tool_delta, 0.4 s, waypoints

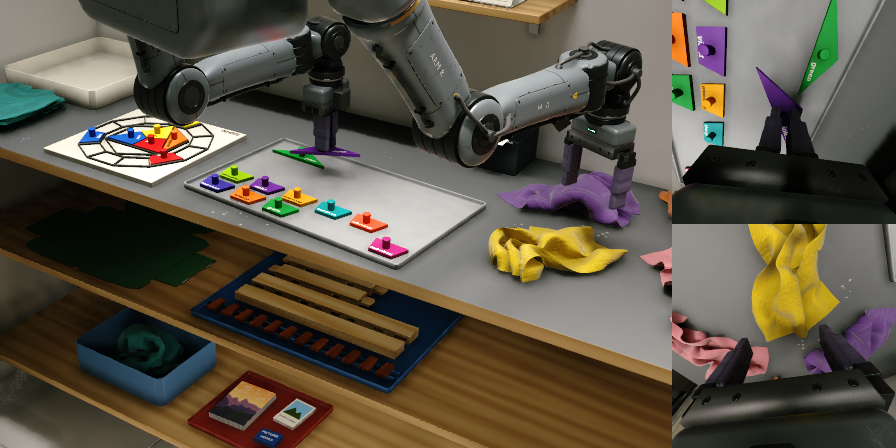R 434 644 1376, 0 100 0, -54 0 84, 94. L -9 693 1675, 0 100 0, 54 0 84, 13. Base. Camera 768, 1 46 89, 100 -2 0

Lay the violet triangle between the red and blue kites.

R500500500 L569475500499500448487 B500500500
